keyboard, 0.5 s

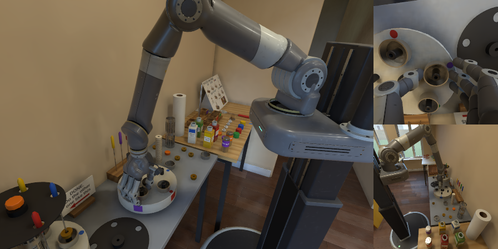R -149 595 606, 1 100 -1, -57 0 -82, 51, tips 0 -38 176, 30 44 178, 0 37 179, -30 44 178. Base. Camera 677, 2 44 90, 100 -5 0

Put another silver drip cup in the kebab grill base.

> z13 thumb 0 -9 1 index 0 4 0 middle 0 9 0 ring 0 4 0
